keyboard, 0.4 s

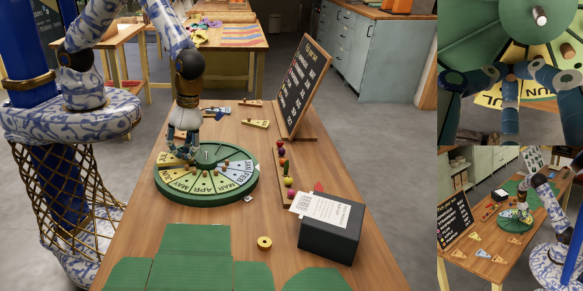R -98 463 762, -12 99 0, -25 -3 -97, 7, tips 0 -11 146, 11 6 146, -10 5 147. Base. Camera 527, 0 50 87, 100 0 0

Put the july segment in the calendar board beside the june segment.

> f3 x7
